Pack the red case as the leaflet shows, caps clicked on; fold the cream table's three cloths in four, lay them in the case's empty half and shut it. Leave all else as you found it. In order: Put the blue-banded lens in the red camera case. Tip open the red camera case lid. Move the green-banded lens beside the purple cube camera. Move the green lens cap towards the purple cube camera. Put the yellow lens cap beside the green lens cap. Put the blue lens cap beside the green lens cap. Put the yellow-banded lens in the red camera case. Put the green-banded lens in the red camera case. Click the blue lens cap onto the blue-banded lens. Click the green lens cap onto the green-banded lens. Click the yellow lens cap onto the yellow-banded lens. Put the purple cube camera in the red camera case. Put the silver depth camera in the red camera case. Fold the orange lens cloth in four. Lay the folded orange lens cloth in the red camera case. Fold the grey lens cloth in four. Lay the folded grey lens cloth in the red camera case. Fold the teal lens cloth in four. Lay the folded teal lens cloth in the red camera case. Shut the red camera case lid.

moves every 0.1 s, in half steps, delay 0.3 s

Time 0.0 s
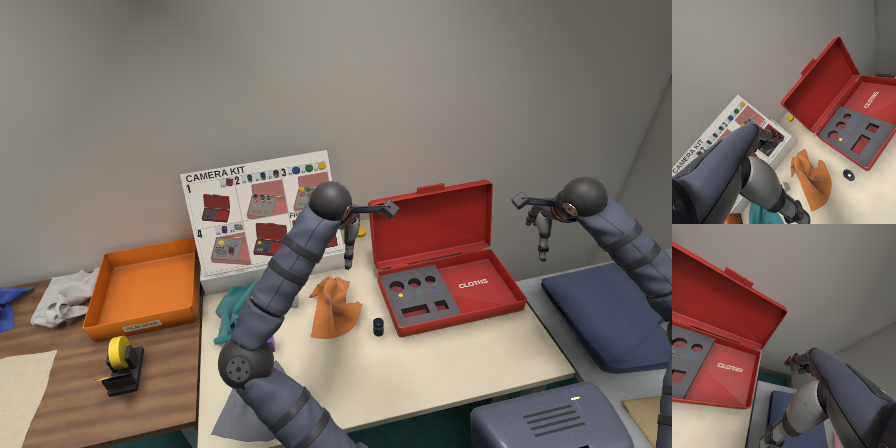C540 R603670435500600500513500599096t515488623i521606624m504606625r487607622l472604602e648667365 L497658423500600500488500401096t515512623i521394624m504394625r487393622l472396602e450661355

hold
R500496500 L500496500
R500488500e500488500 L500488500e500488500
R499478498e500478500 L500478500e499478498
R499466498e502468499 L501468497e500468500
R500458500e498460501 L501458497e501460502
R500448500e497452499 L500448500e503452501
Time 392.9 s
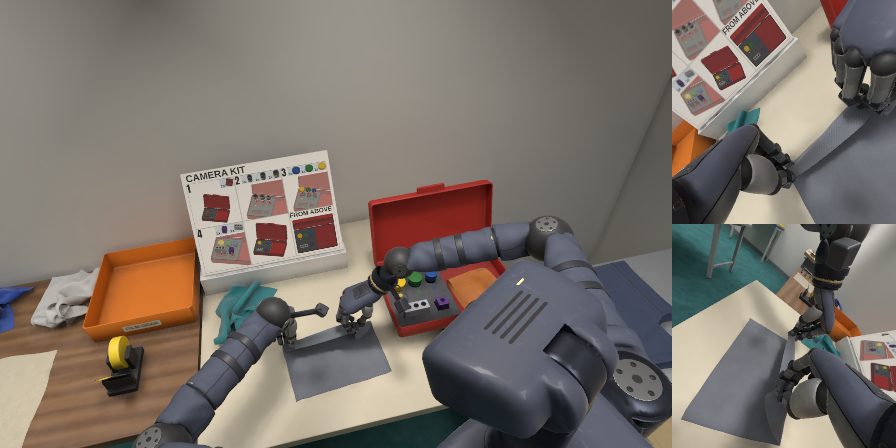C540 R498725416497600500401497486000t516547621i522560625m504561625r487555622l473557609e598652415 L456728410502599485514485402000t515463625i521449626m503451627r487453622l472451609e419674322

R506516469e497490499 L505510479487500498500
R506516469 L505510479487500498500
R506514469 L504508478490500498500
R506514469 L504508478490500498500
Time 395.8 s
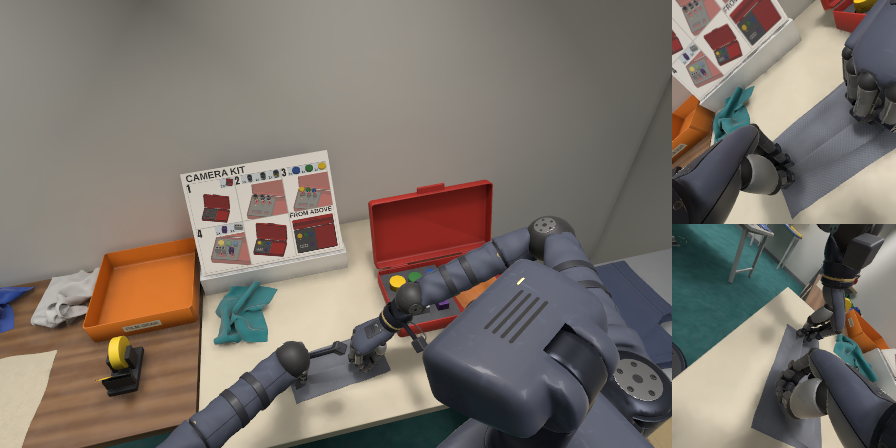C540 R504736398500600499403499475000t516547621i521560625m504561625r487555622l473556609e598654415 L463737391501600494527494404000t515463625i521448626m503451627r487453622l472451609e416679309

R505502502t500499499i499495498m500497498r500505500l500506500 L500504496t502484494i500506497m501501497r500495500l500495500
R505502502t499482503i500506500m500505500r500511500l500509500 Lt500504499i499491500m501488499r500488500l500485501
R505500502t499485503i500502500m500501500r500507500l500506500 L500502496t498499499i496496499m501496499r500495500l500494500
Rt499477503i500511501m500510501r500512500l500511500 L500500496t498508500i498490499m501488500r500490500l501490500
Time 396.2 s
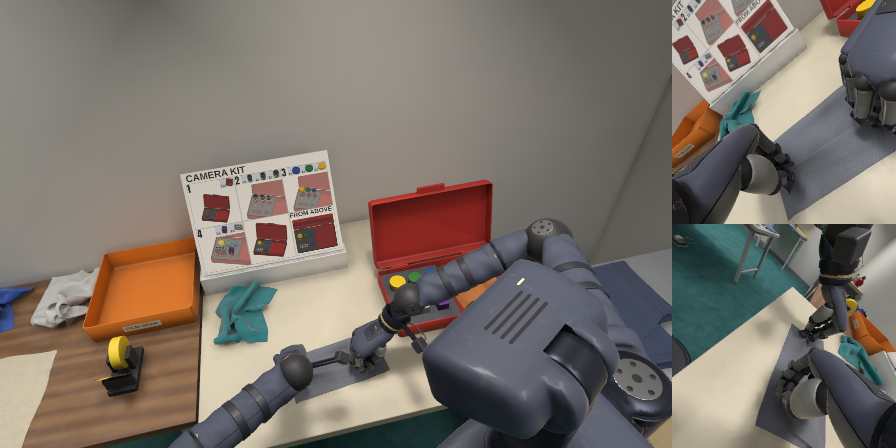C540 R505738398500600500404500472000t516547621i521560625m504561625r487555622l473557609e598655415 L463737391500600500528500404000t517462625i525448626m503450626r487451622l472450609e416680307

R503500501t500492501i500503500m500503500r500504500l500504500 L502500495t499504500i499496499m500496500r500496500l501498499
R504500500t500489500i500510500m500511500r500510500l500510500 Lt500511500i499489500m500489500r500492499l501493500
R505500502t500490500i500511500m501513500r500511500l500512500 L503500496t500517500i500484500m500486500r500483500l500487500
Rm501515500l500511500 Lt500517500i500484500m500486500l500486500
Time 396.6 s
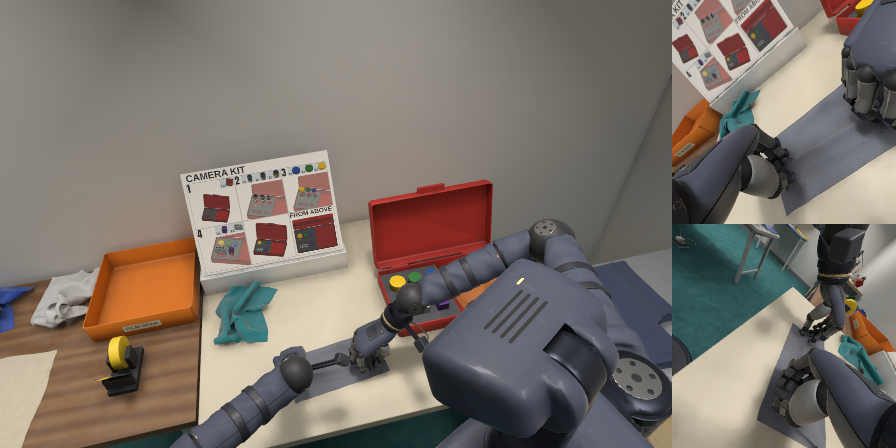C540 R506738398500600499404500472018t515530624i521564625m504564625r487565622l473566609e599655415 L463738391500600500528500404006t515463624i521442625m504443625r487443622l472440610e415680307

Rm500508500 Li500490500m500489500l500488500
Rm500504500 Lr500495500l500493499
Rm500501500
R502498499 L500496500
